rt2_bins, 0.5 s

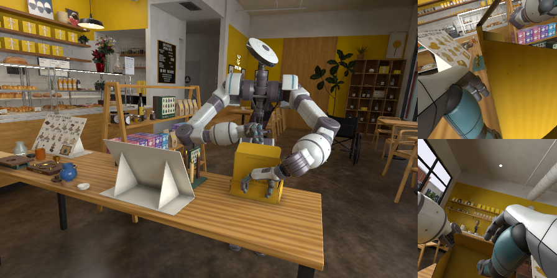R 636 39 256, 79 25 -57, 60 -11 79, 48, tips 21 26 153, 30 92 154, 6 97 154. L 770 45 59, -34 -15 -93, 6 98 -18, 80, tips 21 -7 153, 30 -108 154, 5 -108 154. Base. Camera 1881 57 530, -95 -22 -21, -23 97 4

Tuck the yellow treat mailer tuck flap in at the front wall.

0 141 128 166 140 199 130 161 128 128 128 128 128 128 128 125 128 128 128 128 128 128 128 83 128 128 128 128 128 128 128 128 128 128 128 128
